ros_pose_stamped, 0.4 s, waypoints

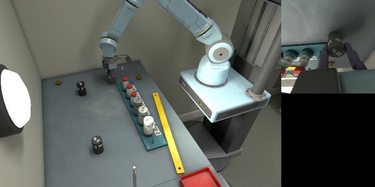R 523 -223 64, 0 -1 -100, 13 -99 1, 39. Camera 710 698 736, -27 -71 -65, -94 35 0
pose: {position: {x: 0.5234, y: -0.2226, z: 0.0643}, orientation: {x: 0.998, y: 0.065, z: 0.001, w: 0.003}}
gripper: {position: 0.0391}

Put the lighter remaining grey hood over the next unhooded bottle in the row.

pose: {position: {x: 0.5225, y: -0.2211, z: 0.1050}, orientation: {x: 0.998, y: 0.064, z: 0.001, w: 0.003}}
gripper: {position: 0.0341}
